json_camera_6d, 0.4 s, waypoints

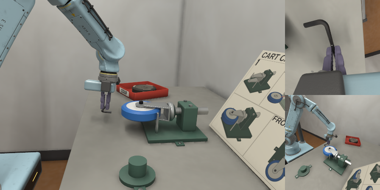R -132 39 799, -11 98 17, -99 -11 -2, 6. Base. Camera 305, 4 -96 -27
{"arm": {"position": [-0.132, 0.039, 0.799], "rotation": [-0.003, 0.166, -0.986, -0.994, -0.109, -0.015], "gripper": 0.006}, "base": [0.000, 0.000, 0.000]}

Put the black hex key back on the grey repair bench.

{"arm": {"position": [-0.135, 0.068, 0.811], "rotation": [-0.112, 0.300, -0.947, -0.993, -0.068, 0.096], "gripper": 0.000}, "base": [0.000, 0.000, 0.000]}
